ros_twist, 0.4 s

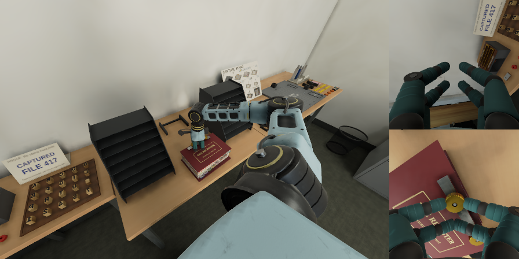R 407 -427 79, 0 1 -100, 77 -64 0, 19, tips 19 -16 108, 19 19 108, -19 5 107, -19 -5 107. L 550 301 333, 98 0 -17, -17 0 -98, 13, tips 19 15 131, 19 -15 131, -19 -15 131, -19 15 131. Base. Head -49 43. Camera 107 -63 646, 48 -55 -68, -75 -66 0

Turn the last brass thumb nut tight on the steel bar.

right_twist: {linear: {x: -0.007, y: 0.006, z: 0.001}, angular: {x: 0.00, y: 0.00, z: -0.49}}
right_gripper: {position: 0.004}
right_thumb: {thumb_x: 0.000, thumb_y: 0.000, thumb_z: 0.000}
right_index: {index_x: 0.000, index_y: -0.001, index_z: 0.003}
right_middle: {middle_x: 0.000, middle_y: -0.002, middle_z: 0.000}
right_ring: {ring_x: 0.000, ring_y: 0.000, ring_z: 0.000}
left_twist: {linear: {x: 0.000, y: 0.000, z: 0.000}, angular: {x: 0.00, y: 0.00, z: 0.00}}
left_gripper: {position: 0.013}
left_thumb: {thumb_x: 0.000, thumb_y: 0.000, thumb_z: 0.000}
left_index: {index_x: 0.000, index_y: 0.000, index_z: 0.000}
left_middle: {middle_x: 0.000, middle_y: 0.000, middle_z: 0.000}
left_ring: {ring_x: 0.000, ring_y: 0.000, ring_z: 0.000}
cmd_vel: {linear: {x: 0.000, y: 0.000}, angular: {z: 0.000}}
head: {pan: 0.00, tilt: 0.00}
